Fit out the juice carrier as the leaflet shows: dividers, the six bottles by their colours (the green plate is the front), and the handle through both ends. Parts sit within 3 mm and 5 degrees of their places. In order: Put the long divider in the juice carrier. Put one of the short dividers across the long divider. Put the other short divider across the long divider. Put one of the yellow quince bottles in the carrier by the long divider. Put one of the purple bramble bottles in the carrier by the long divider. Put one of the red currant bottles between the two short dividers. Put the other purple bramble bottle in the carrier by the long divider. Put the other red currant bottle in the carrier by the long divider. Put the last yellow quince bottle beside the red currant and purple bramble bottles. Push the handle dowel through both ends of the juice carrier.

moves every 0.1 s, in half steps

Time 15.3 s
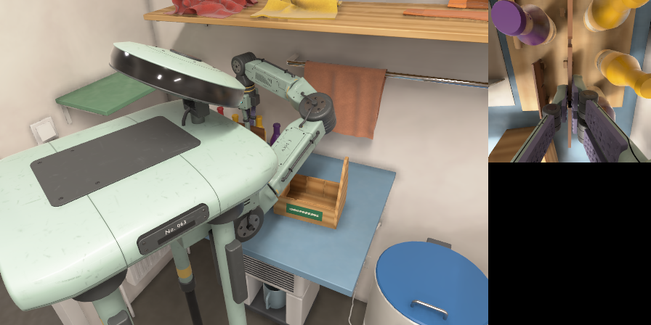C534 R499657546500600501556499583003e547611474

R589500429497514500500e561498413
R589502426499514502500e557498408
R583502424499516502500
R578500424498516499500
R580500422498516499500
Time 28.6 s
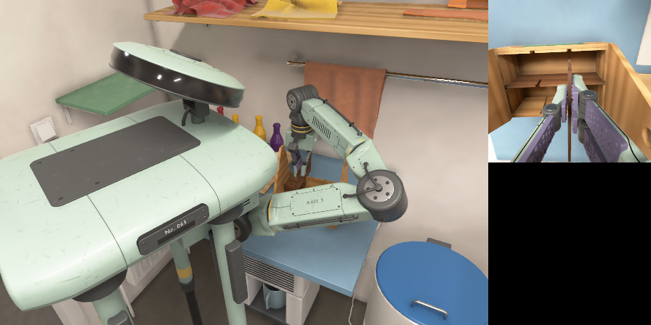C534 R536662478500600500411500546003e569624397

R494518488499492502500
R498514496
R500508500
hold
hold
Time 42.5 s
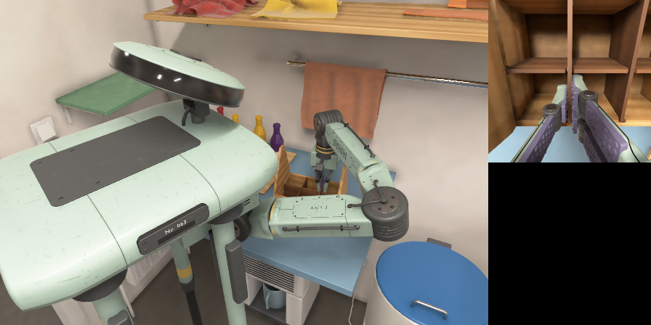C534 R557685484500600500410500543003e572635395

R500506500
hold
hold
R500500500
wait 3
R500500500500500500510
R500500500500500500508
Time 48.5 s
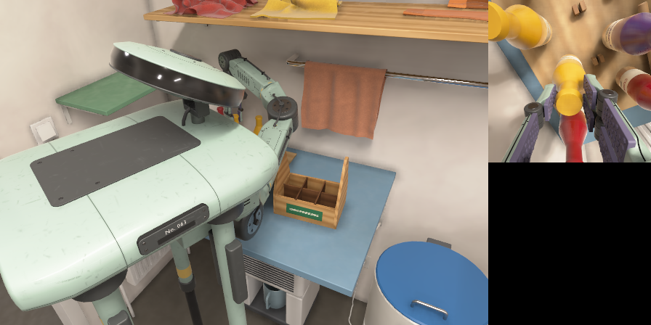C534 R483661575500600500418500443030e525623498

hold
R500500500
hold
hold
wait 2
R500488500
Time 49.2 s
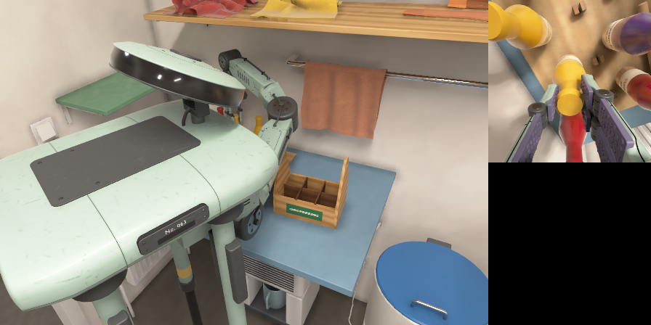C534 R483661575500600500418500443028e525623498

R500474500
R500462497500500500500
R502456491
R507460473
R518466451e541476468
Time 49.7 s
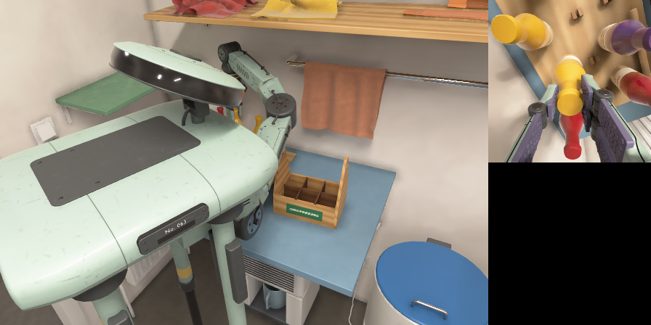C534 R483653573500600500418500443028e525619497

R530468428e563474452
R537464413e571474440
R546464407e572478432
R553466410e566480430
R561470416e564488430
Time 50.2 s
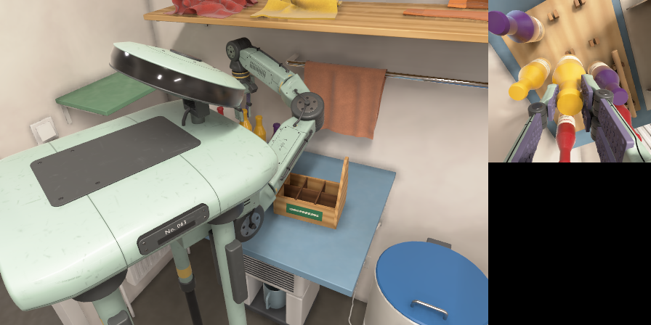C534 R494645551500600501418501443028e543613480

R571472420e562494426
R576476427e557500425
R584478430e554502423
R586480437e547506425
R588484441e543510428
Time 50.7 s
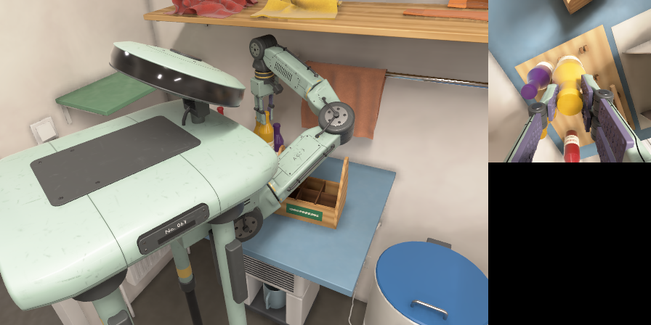C534 R515639531500600501418500443028e559613460

R593484441e539512427
R590486442e535514429
R592488439e527502416
R587490435e519490407
R580494428e519500407
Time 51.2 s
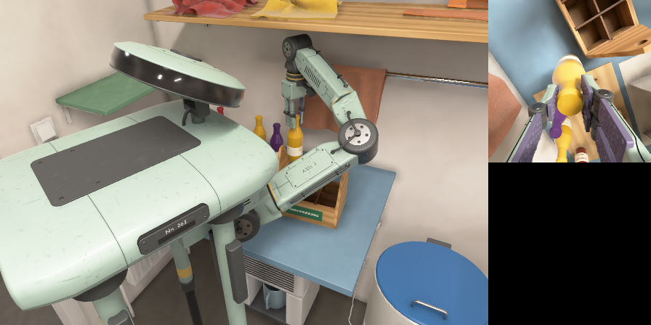C534 R539637515500600501418500443028e567615438

R572500419e513502401
R563504415e504498396
R558504411e498502397
R553504415e491496401
R550506422e488500412
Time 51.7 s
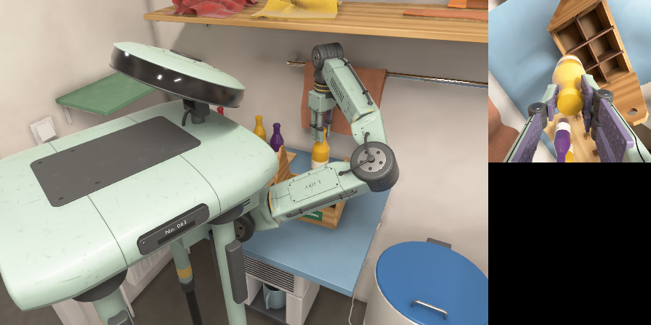C534 R557638492500600501418500443028e568615410

R539506440e492508437
R529506454e496514455
R520508470e494506468
R510508483e492496477
R502506494e489486485
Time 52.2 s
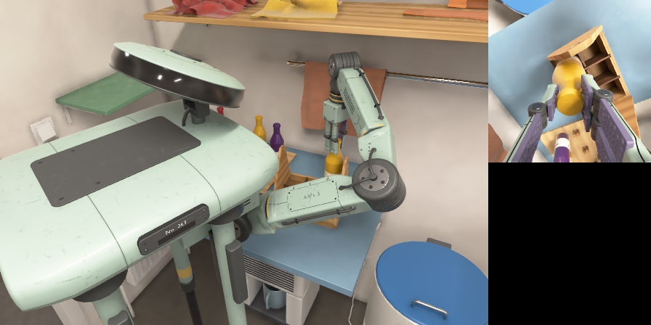C534 R564641481500600500418500443028e566617398

R501502498e490484490
R500500500e494490495
hold
hold
hold
R500502500
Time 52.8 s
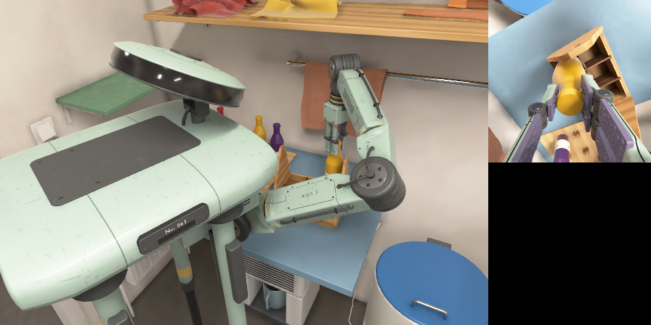C534 R564642480500600500418500443028e565615397

R500506500
R500510500
R500510500
R500510500
R500512500
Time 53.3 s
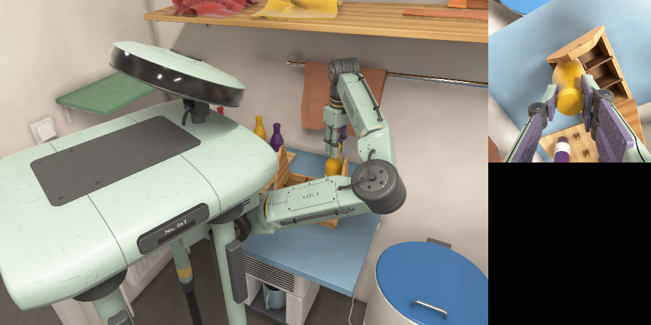C534 R564644481500600500418500443028e566617396

R498518499
R498524499
R500526500e503512492
R500528500e502510491
R500528500e503512492
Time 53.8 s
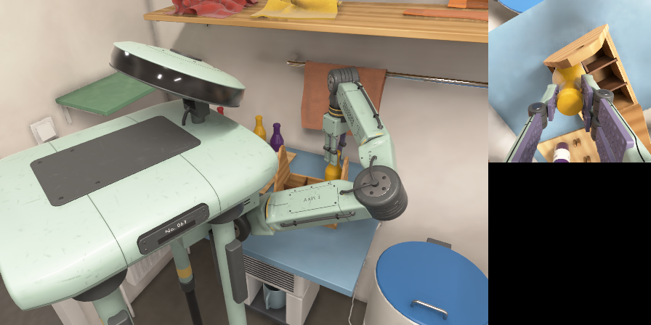C534 R564652480500600500418500443028e567620395

R500528500e505514494
R500528500e504514495
R498526499e504514495
R500522500e504512495
R500516500e502508497
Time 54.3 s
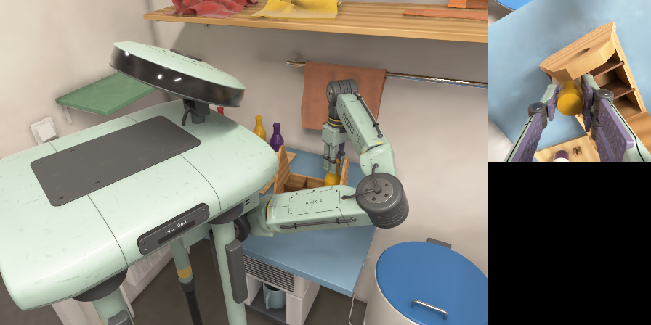C534 R564660481500600500418500443028e568624393

R498510499e501506498
R500502500e500502497
R500498500e500500500
hold
hold
R500502500500500500510
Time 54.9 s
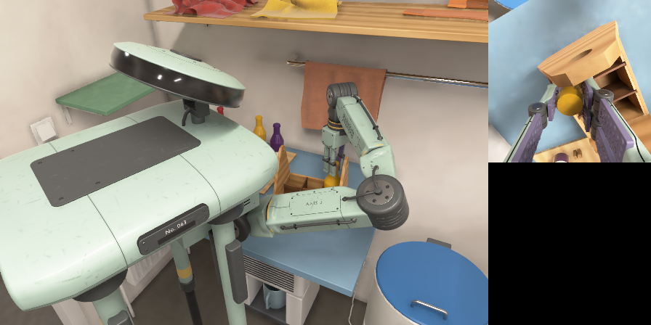C534 R564662480500600500418500443028e568625393

R500502500500500500509
hold
hold
hold
hold
R500492500
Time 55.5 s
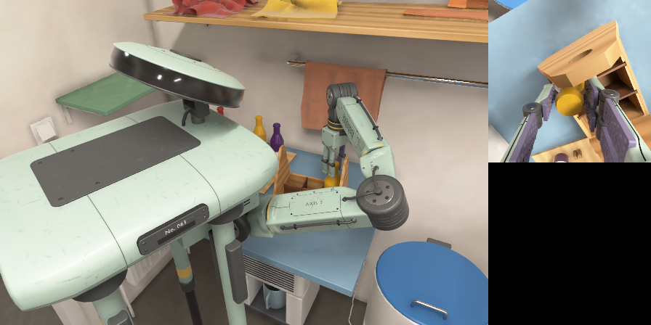C534 R564662480500600500418500443037e568625393

R500480500
R500462500500502500500
R499442502500504500500e490466507
R495432511502514501500e487454515
R487434525502526501500e485450527
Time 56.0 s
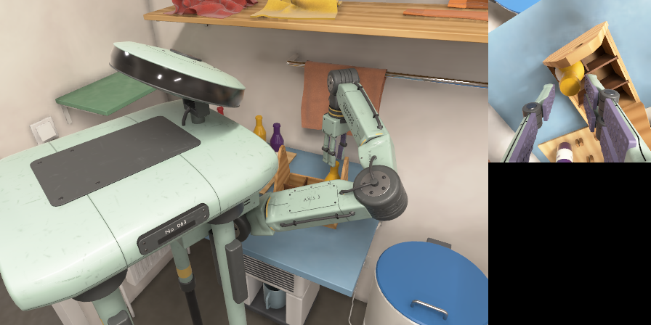C534 R564652481500600501416500446037e566618395

R479448539502532501509e487452535
R473466550502536501500e488454541
R470484555502538501500e497472545
R469498556504538501500e509496549
R471506553504538501500e513508549
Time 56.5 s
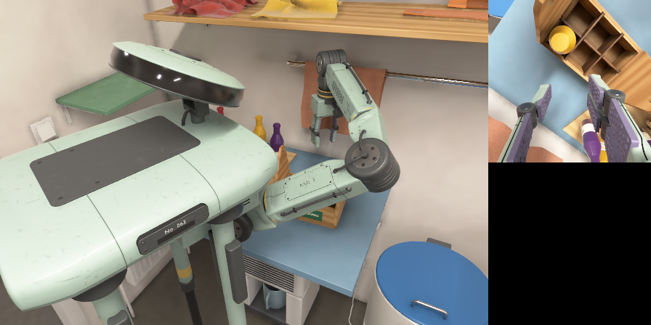C534 R556642494499600503402500479046e565609407

R470506548503538500500e513510547
R469506546503538500500e505500544
R470506548504538501500e505502544
R470504548504538501500e504504545
R470504545503538500500e506510549
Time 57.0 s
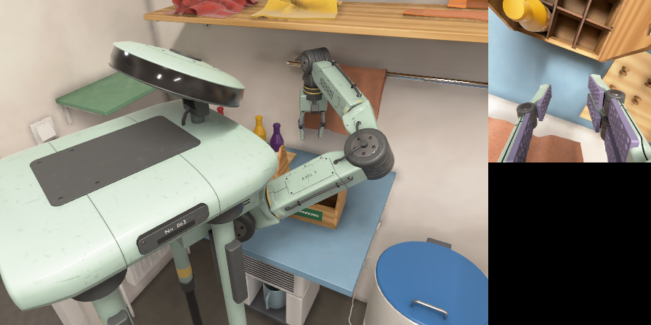C534 R549643506500600505401500511046e567610420

R470504545504538498500e503508550
R471504543504538498500e497498545
R472502544503540500500e498502550
R470502545503538500500e493498550
R470504545504536498500e492500548
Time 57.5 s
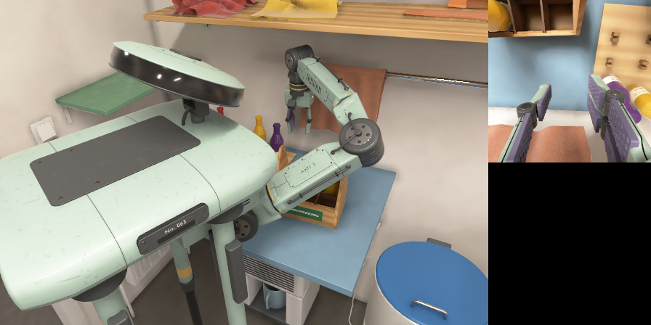C534 R541644518504600507411500546046e566611434

R471502543504538498500e493506554
R470502545503538500500
R469502549503538500500
R468500551502536497500e481502560
R467502552502538497500e479506566
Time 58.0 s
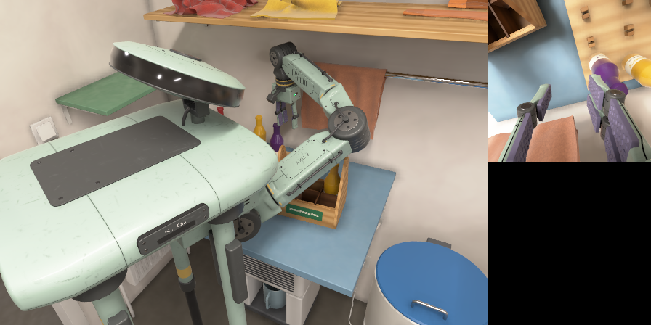C534 R532645532509599507435500576046e562610449

R467504558502538497500
R469500559502536497500
R472500559502532497500
R481502550503526500500e475512554
R490504537503518500500e486522542
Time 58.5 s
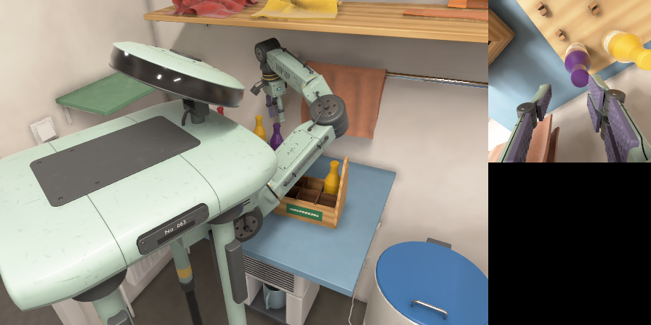C534 R524645547512599504462501593046e553610466

R497510520501510498500
R498512509501504498500
R500508503
R502504501
R500502500
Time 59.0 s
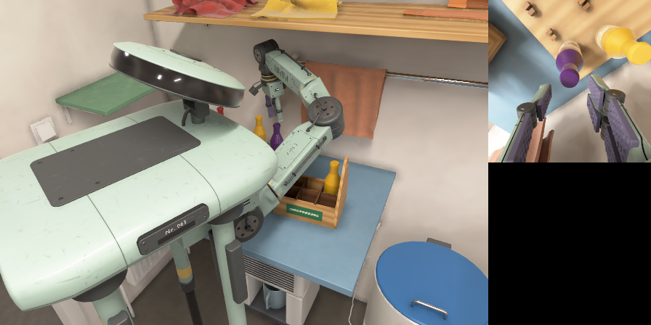C534 R524647550513599505467500594046e552612469

hold
hold
hold
R500510500
R500524500
R502542501
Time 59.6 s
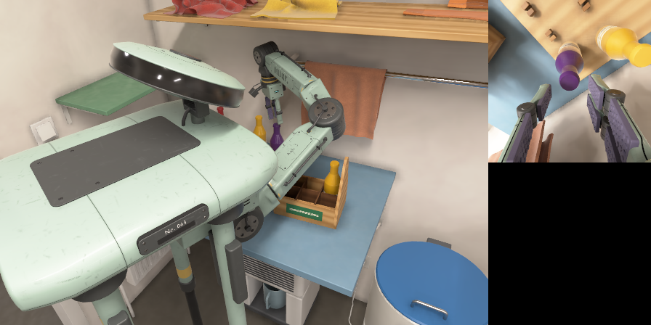C534 R524649550513599505466500594046e553613469

R502550501
R500548500
R500536500
R500524500e505506496
R501512498
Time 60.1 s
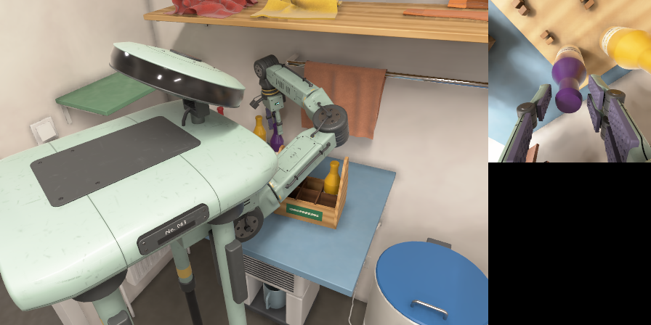C534 R524661550513599505466500594046e556618469

hold
R500500500
R499500502500500500460
R500500500500500500460
R500500500500500500460
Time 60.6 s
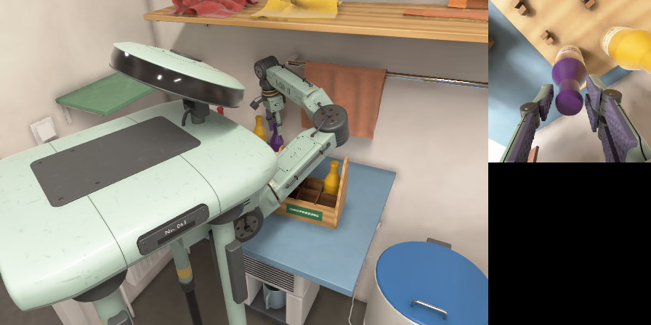C534 R524661550513599505467500594037e556618468

R500498500500500500460
hold
hold
hold
hold
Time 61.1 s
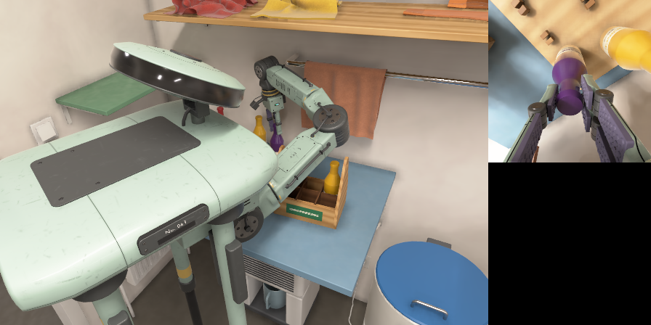C534 R524661550513599505466500594028e556618469

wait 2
R500488500
R500474500
R497460498
R496452492
R495450476
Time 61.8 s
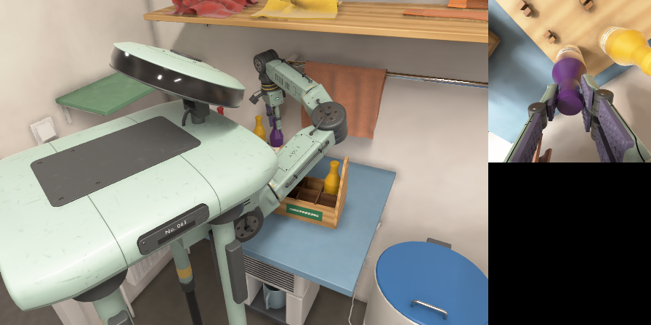C534 R524656550513599504466500594028e555616468

R495452459500502500500e505472469
R509456444500510500500e513472452
R527458433500518500500e518474441
R545464429500526500500e522480432
R555468429500532500500e522482429
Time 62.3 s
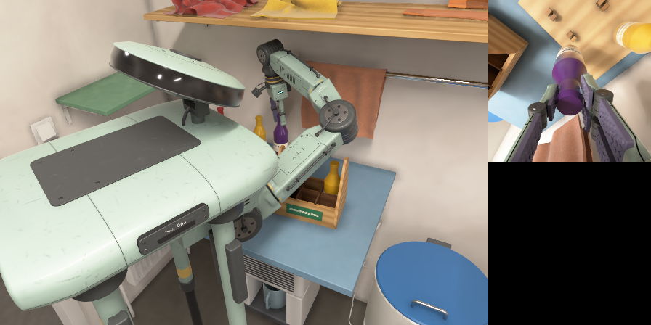C534 R528643535514599504478499598028e559609455

R555472429498536499500e518484429
R552476429498538499500e514486431
R548482428500538500500e512488429
R542486426499538502500e510490428
R525492422497536500500e506490428
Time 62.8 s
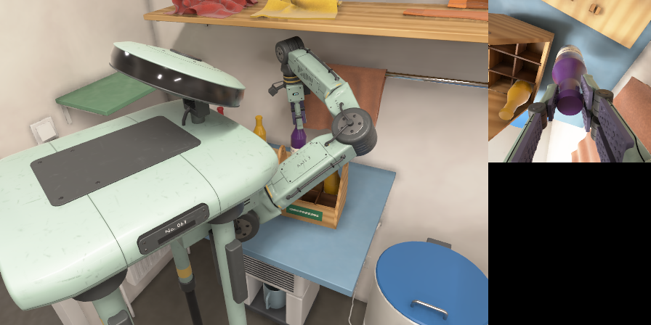C534 R542638515514599499513499599028e563606435

R509498417498534499500e503492425
R492504420498532499500e499492427
R476508431500528500500e497492440
R468506449499522502500e494490458
R468502466499514502500
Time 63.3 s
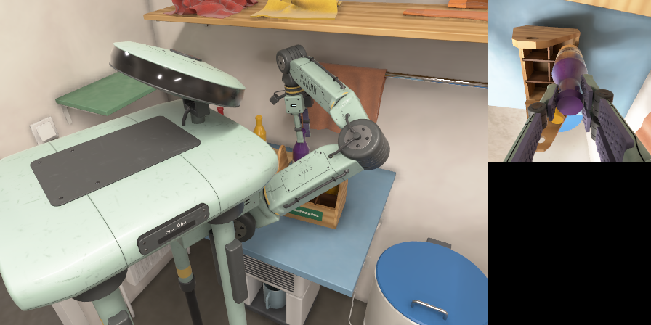C534 R539640496513599495539499592028e563604418

R476504485499508502500
R486508495500506500500
R496506499
R498502499
R500500500
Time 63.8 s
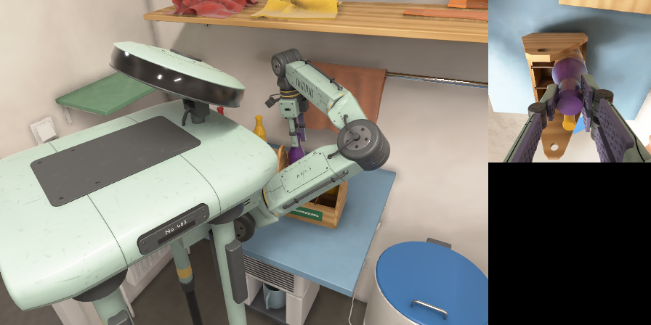C534 R535642494513599494543500590028e562603417

hold
hold
hold
R497502500
R497506500
R498510499
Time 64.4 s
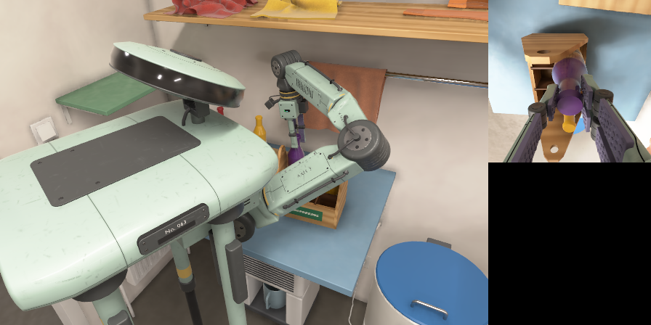C534 R535643494513599494543500590028e562603417

R500510500
R500510500
R500512500
R500518500
R500524500
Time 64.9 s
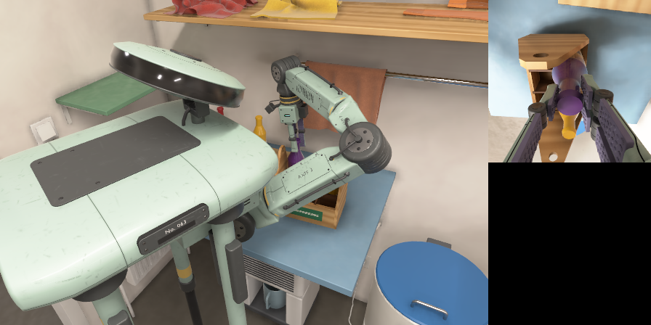C534 R535647494513599494543500590028e563605417

R498526499
R498528499
R500528500
R500528500
R500528500
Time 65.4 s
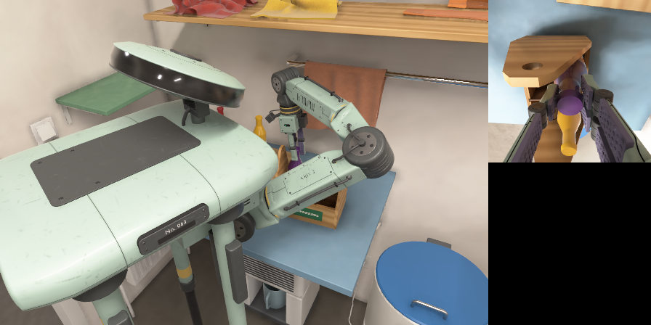C534 R535656494513599494543500590028e565608417

R498526499
R500522500
R500518500
R498508499
R498502499
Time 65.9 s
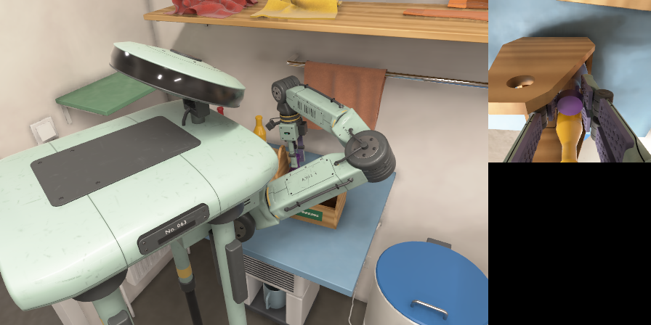C534 R535661494513599494543500590028e567611417

R500500500
hold
hold
hold
R500498500
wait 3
R500500500500500500510
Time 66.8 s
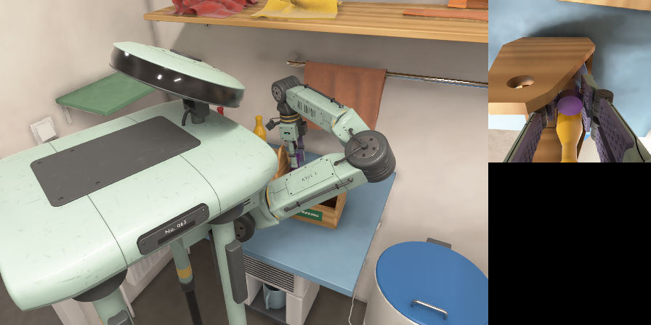C534 R535661494513599494543500590028e567611417

R500500500500500500509
hold
hold
R500496500
R500484500
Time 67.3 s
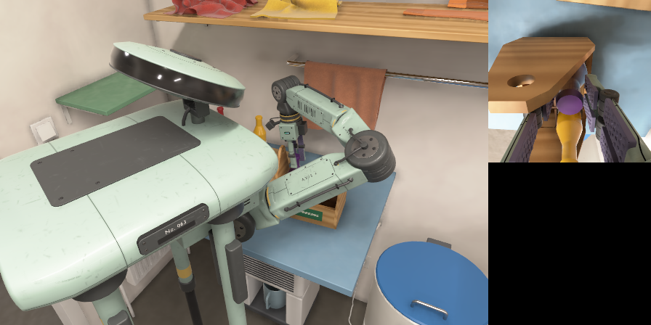C534 R535661494513599494543500590037e567611417

R500468500
R500450500500498500500
R501442508500492500500
R502440528498484499500
R499448549498476496509
